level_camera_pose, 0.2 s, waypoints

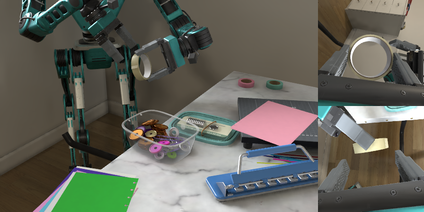R -109 362 1148, 62 78 -9, -33 15 -93, 94. L -48 409 1137, -88 33 -33, -34 -94 -4, 84. Camera 1271, 0 44 90, 100 1 0
R473591537562578491467515407094 L488602534412533467466406496084

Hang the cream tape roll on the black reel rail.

R474592537562578491467515407094 L488602534412533467466406496074
